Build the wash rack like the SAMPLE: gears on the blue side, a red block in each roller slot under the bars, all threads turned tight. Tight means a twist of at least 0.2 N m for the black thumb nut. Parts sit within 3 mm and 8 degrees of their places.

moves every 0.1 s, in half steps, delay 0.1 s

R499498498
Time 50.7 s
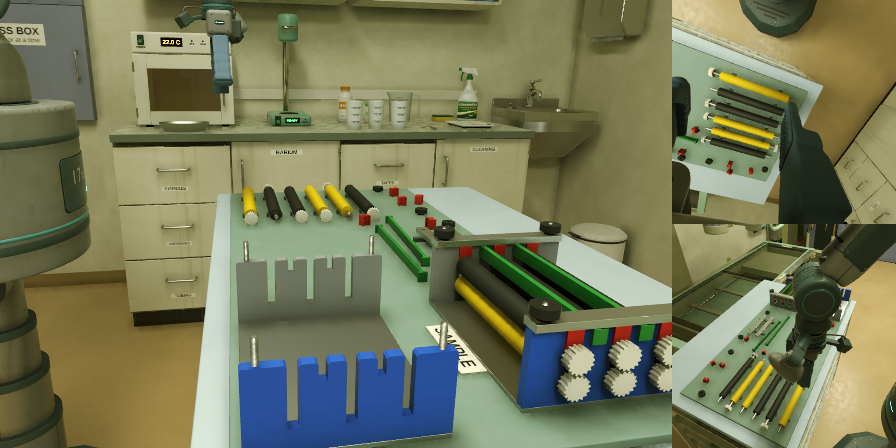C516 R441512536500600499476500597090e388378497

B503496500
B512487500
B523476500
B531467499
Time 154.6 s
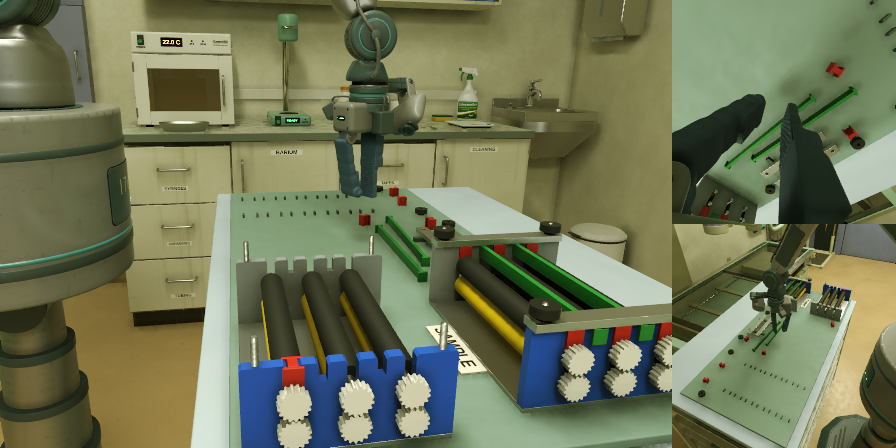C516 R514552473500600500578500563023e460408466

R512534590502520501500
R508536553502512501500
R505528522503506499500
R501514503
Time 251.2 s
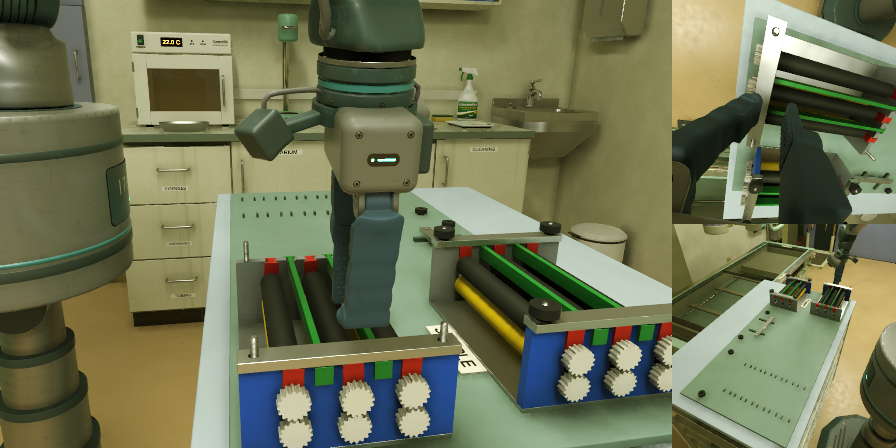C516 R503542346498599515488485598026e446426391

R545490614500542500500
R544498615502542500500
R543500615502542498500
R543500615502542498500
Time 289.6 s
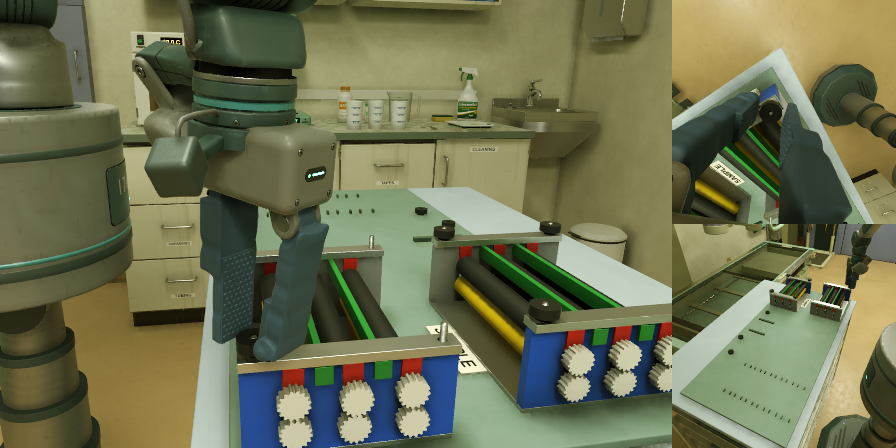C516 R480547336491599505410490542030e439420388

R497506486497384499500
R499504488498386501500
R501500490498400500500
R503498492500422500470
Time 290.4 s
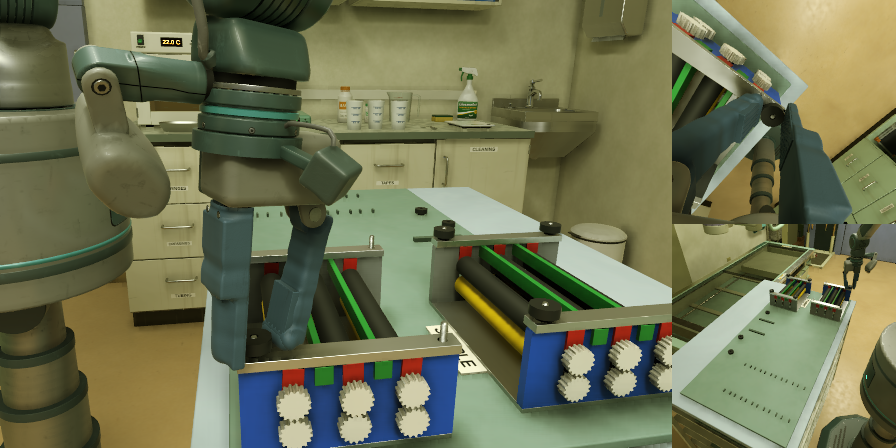C516 R481549332491599494417490445025e439419389

hold
hold
hold
R495496504500532500500
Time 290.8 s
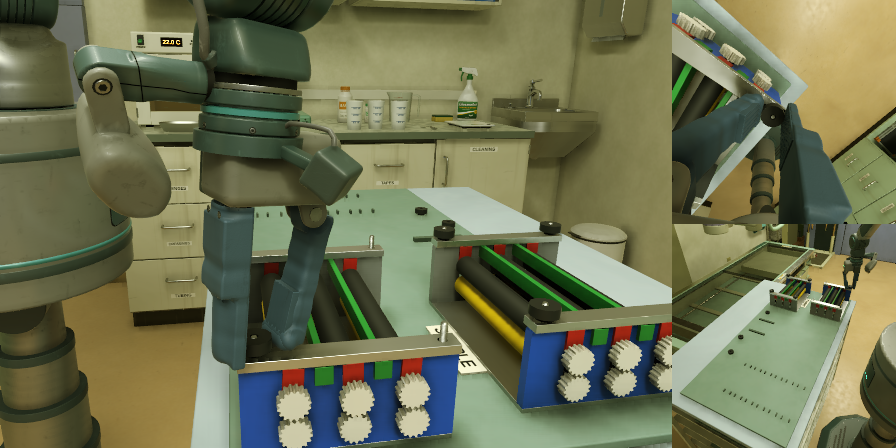C516 R481549332491599494417490445025e439419389

R495496509500566500500
R494496513501592498500
R495496515501606498500
R498496516500614498500
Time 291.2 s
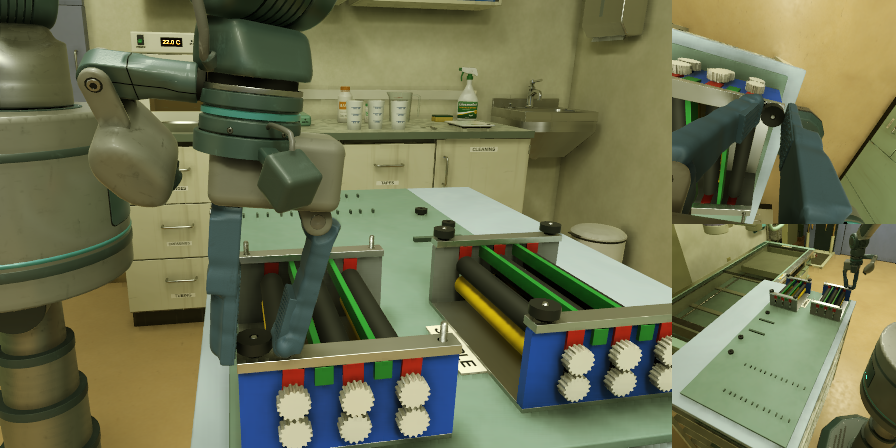C516 R480549334490599499401490493025e439420388

R501496516502616500500
R504496513502618499500
R507496512502618499500
R509496510501616499500
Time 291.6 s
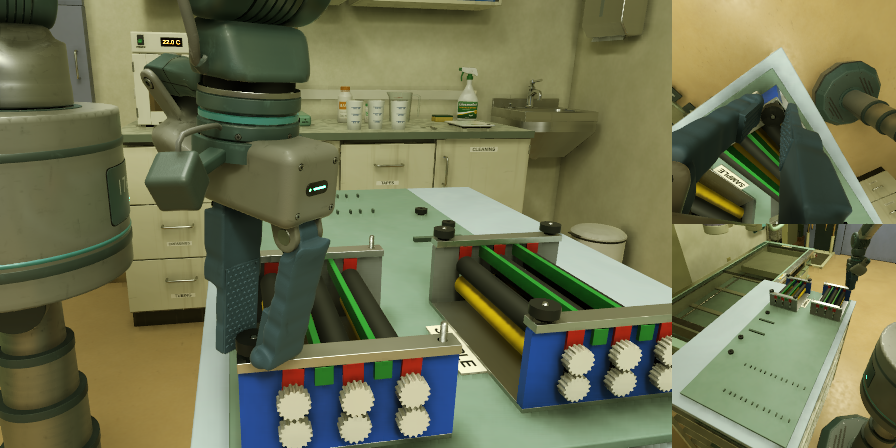C516 R482549337494599508439490578025e439421387

R510496507501616498500
R511496505501616498500
R512496502502616500500
R512496498502616500500
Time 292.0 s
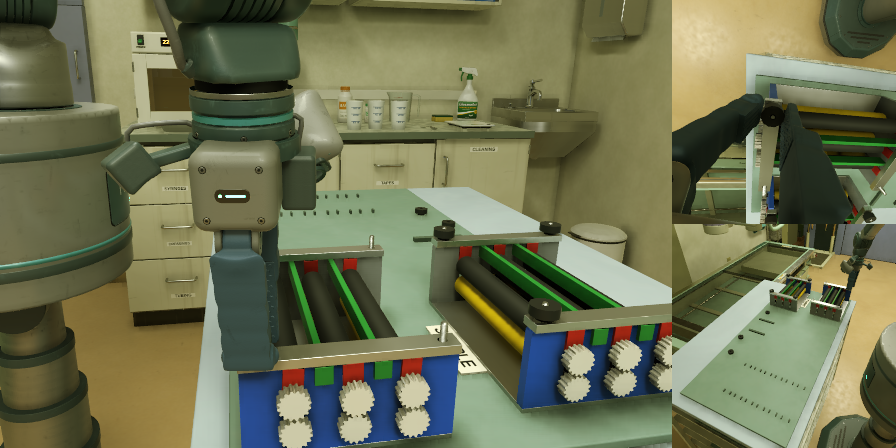C516 R484549338501599510509490599025e438421386

R509496496501616498500
R508496494501616497500
R506496492502616499500
R503496490501618498500
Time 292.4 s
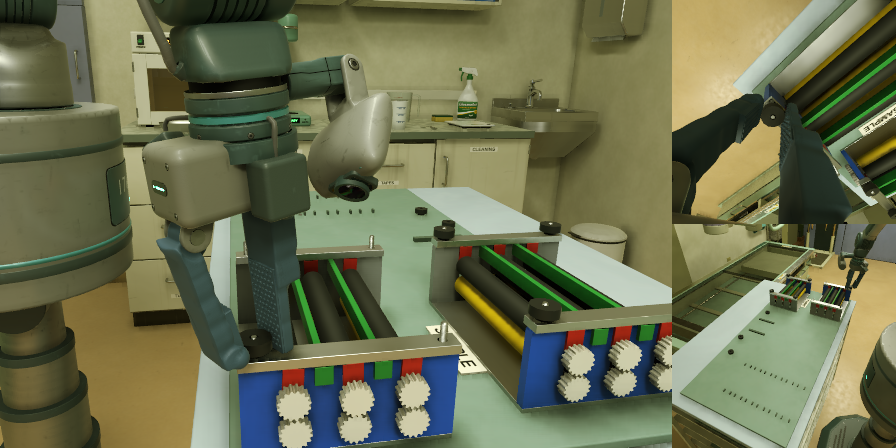C516 R487549336509599505587490549025e436419387

R502496487501618498500
R499496487500616498500
R496496488500616498500
R492496489500618498500
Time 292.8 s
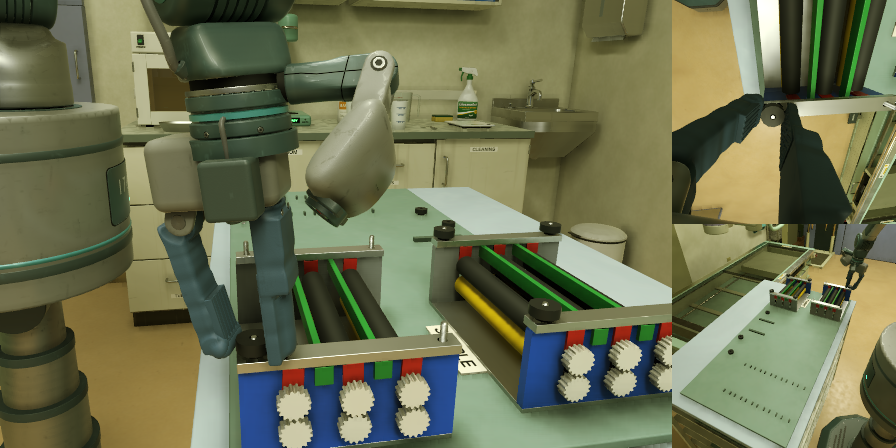C516 R487549333509599496593490465025e437417388

R490496491501618497500
R487496492500616497500
R485496495500616500500
R483496498500618500500
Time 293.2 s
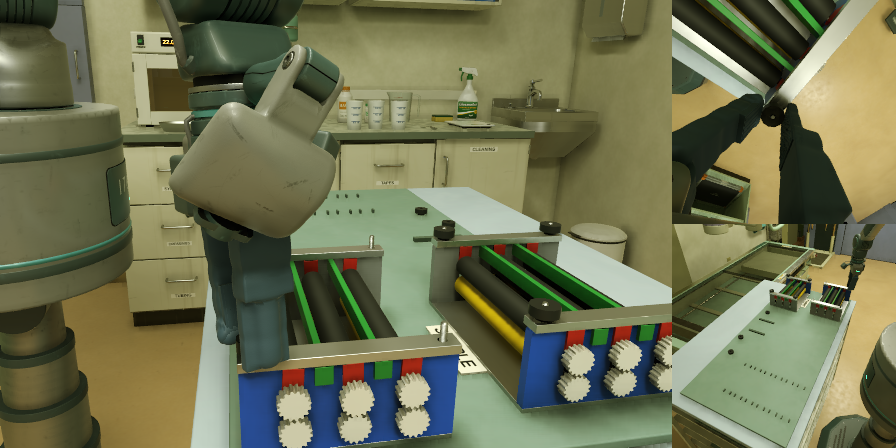C516 R485549331505599491544490411025e437417389

R484496499500616500500
R486496503500600500500
R488496504500580500510
R492496502500546500505
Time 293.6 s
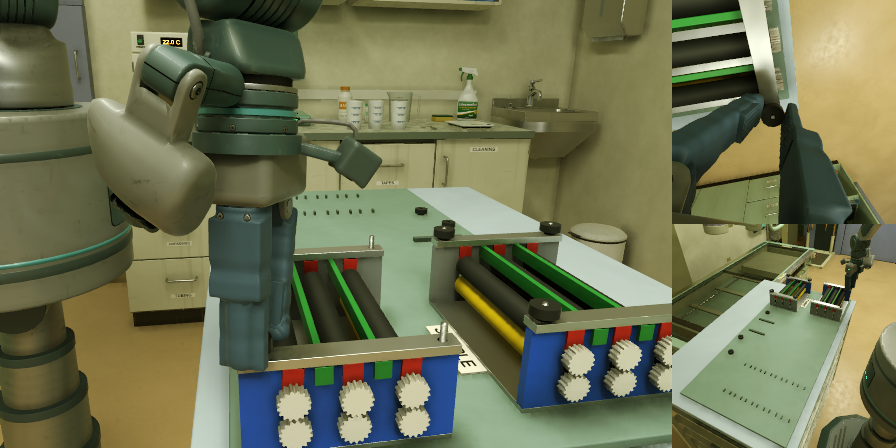C516 R483549331497599490468489406025e439418389

R495496503500516500500
hold
hold
hold
